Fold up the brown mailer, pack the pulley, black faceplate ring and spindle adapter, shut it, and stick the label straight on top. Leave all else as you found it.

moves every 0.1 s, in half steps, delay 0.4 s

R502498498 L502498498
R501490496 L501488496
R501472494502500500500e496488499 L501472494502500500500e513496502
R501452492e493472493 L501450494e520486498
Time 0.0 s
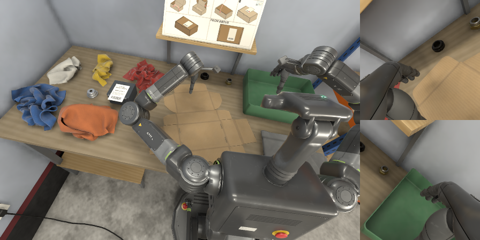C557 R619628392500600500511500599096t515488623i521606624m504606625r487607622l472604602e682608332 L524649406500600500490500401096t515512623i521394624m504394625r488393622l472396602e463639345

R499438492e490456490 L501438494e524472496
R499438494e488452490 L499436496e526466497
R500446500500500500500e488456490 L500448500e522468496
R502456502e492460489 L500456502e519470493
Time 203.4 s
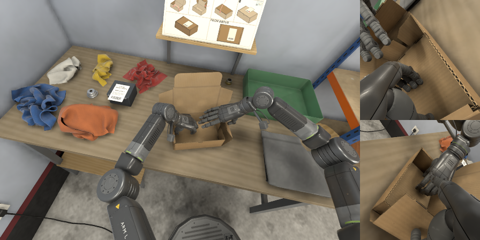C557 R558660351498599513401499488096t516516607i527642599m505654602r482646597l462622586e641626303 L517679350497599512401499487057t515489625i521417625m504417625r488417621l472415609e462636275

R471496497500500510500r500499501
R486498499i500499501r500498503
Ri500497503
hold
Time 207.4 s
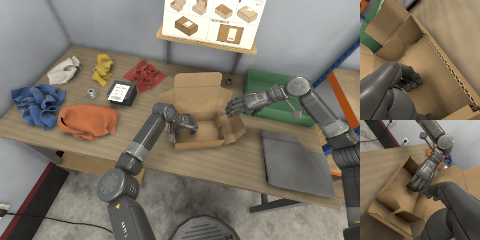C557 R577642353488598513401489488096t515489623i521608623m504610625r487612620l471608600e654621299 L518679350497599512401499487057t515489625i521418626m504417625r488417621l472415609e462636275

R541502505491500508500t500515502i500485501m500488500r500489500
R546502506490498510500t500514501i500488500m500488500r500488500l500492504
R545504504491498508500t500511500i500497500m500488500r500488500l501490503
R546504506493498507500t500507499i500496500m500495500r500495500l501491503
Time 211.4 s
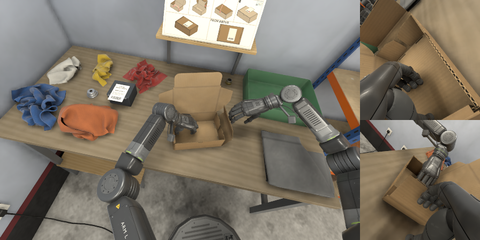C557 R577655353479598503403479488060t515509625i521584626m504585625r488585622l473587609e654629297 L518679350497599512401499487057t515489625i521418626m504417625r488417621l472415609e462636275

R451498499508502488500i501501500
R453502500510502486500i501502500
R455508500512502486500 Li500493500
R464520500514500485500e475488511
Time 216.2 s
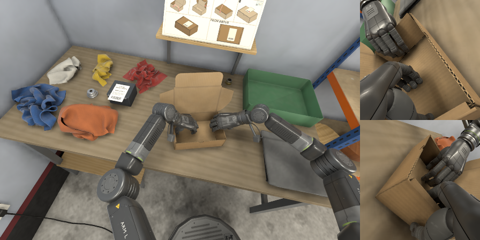C557 R559678356484595526402487487018t516530623i521564625m504563626r487563622l472560609e647638298 L518679350497599512401499487058t515489625i521415625m504417625r488417621l472415609e462636275

Rt502517495i500487496m500490496r500497499l500498499 L497516496i501502500
Rt502518494i499486495m500489496r500497499 Li500503500
hold
R502498500t503520493i499486495m501489496r500497499
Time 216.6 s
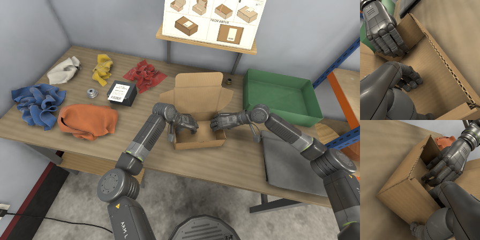C557 R559678356485595526402488487015t515532623i521561625m504561626r488561621l473560609e647638298 L518679350497599512401499486058t515489625i521416626m504417625r488417621l472415609e462636275

hold
Rt503522492i499485495m501488495r500497499 Li501504500
Rt503523491i499485494
hold
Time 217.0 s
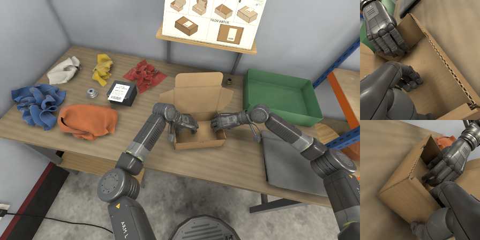C557 R559678356485595526402488487012t515533623i521560625m503560626r488560621l472559609e647638298 L518679351497599512401499487058t515489625i521416625m504417625r488417621l472415609e462636275

Rt504524490i499484493r501497499
Li501504501
hold
R500496500501502504500
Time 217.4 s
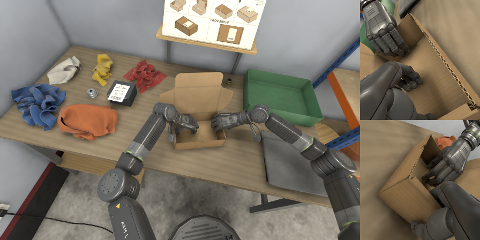C557 R559678356485595526402488487010t515534623i521558625m504559626r487560621l472559609e647638298 L518679351497599512401499487058t515489625i521417625m504417625r488417621l472415609e462636275

Li500504500
R500496500499502506500t504523491i500485494m501488494r500497499
R502496500499500506500
R502496500499500506500 Li500505500
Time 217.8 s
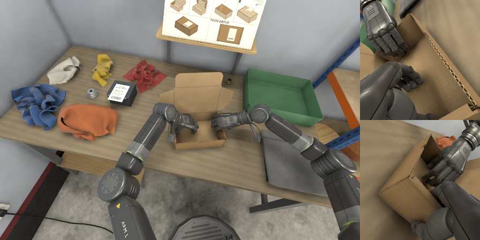C557 R559678356485595526402488487009t515535622i520558625m504558626r488559621l472559609e647638298 L518679351497599512401499486057t515489625i521417626m504417625r488417621l472415609e462636275

R502496500501502506500
R502494500501502506500
R502494500501502506500 Li501505500
hold
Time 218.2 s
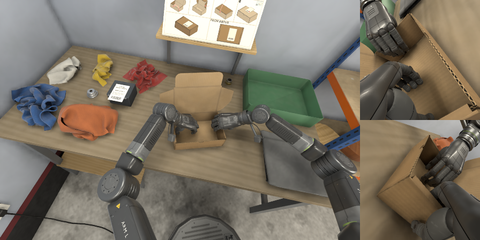C557 R559678356482595525402485487008t515535622i520558625m504558626r488559621l472560609e647639297 L518679351497599512401499487057t515489625i521417625m504417625r488417621l472415609e462636275

hold
R502496498514504499500
R501498496528506495500
R501498494536506496500 Li500506501
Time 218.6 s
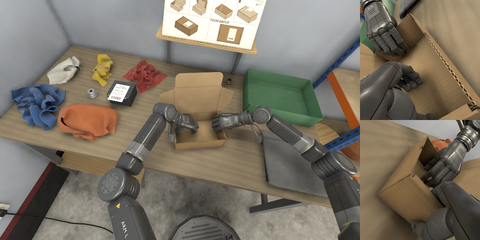C557 R560678356479595525402482487008t515535622i520558625m504558626r488560621l472560609e648640296 L518679351497599512401499487057t515489625i521417625m504417625r488417621l472415609e462636275

R501496496536506498500
R501498496535506500500
R501498496533506502500t504521491m501487493r500496499
R502500498529504503500e522506484 Li501506500
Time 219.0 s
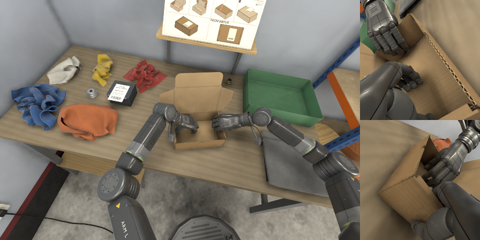C557 R560678356481592533402484487008t515536622i520558625m504558626r488560621l472560609e650640295 L518679351497599512401499487057t515489625i521417625m504417625r488417621l472415609e462636275

R502502498525504504500
R502506498520504500500
R502510498514502499500
R502512500510500500500
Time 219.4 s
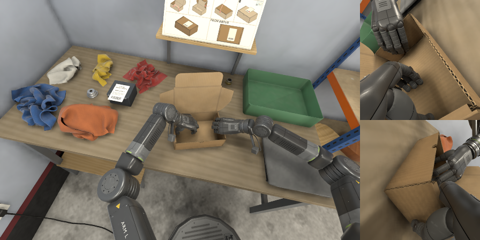C557 R560678355483583553401488488007t516536622i520557625m504558626r488559621l472560609e655641292 L518679350497599512401499487057t515489625i521417626m504417625r488417621l472415609e462636275

R502512500508500501500 Li501506499
Rt501522491i500489495r500497499l500498500
hold
hold
